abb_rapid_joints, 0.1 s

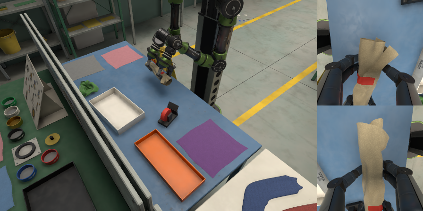R joints -36 -4 131 -25 -90 -151, 417 -46 121, 7 0 -100, -100 4 -7, 24, tips 0 -20 145, 12 21 147, -12 21 146. L joints -29 -6 134 -21 -88 -156, 423 83 122, 7 0 -100, 100 3 7, 32, tips 0 23 145, 12 -25 146, -12 -27 147. Torso joints 598. Base. Camera 1062 915 944, -40 -57 -72, -80 60 -3
T_ROB_R: MoveAbsJ [-35.5,-4.0,131.2,-25.1,-90.0,-150.8], vmax, fine, tool0;
T_ROB_R: g_MoveTo 24.2;
T_ROB_R: Set_thumb [0.0,-20.3,145.1];
T_ROB_R: Set_index [11.5,21.0,146.8];
T_ROB_R: Set_middle [-11.5,21.1,146.4];
T_ROB_L: MoveAbsJ [-28.7,-6.3,133.7,-20.6,-87.7,-156.0], vmax, fine, tool0;
T_ROB_L: g_MoveTo 32.1;
T_ROB_L: Set_thumb [0.0,23.4,145.1];
T_ROB_L: Set_index [11.5,-24.9,146.4];
T_ROB_L: Set_middle [-11.5,-26.8,146.6];
Set_torso [597.7];
Set_base [0.0,0.0,0.0];

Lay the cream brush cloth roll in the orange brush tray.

T_ROB_R: MoveAbsJ [-35.7,-3.9,131.1,-25.2,-90.0,-150.7], vmax, fine, tool0;
T_ROB_R: g_MoveTo 9.6;
T_ROB_R: Set_thumb [0.0,-15.3,143.6];
T_ROB_R: Set_index [11.5,17.0,145.7];
T_ROB_R: Set_middle [-11.5,18.2,145.6];
T_ROB_L: MoveAbsJ [-28.6,-6.3,133.7,-20.5,-87.7,-156.0], vmax, fine, tool0;
T_ROB_L: g_MoveTo 17.1;
T_ROB_L: Set_thumb [0.0,18.5,143.9];
T_ROB_L: Set_index [11.5,-21.4,146.0];
T_ROB_L: Set_middle [-11.5,-22.1,145.7];
Set_base [0.0,2.0,0.0];
